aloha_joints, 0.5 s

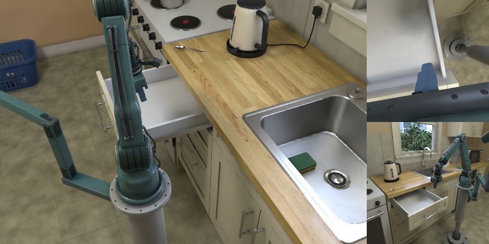R joints -34 20 123 11 35 72, 334 167 950, 11 -12 -99, -71 -71 0, 0. Camera -512 -380 1731, 67 31 -67, 40 -92 -3
[-0.592, 0.343, 2.144, 0.198, 0.614, 1.257, 0.00]

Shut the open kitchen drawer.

[-0.879, 0.513, 1.897, 0.234, 0.730, 1.506, 0.01]
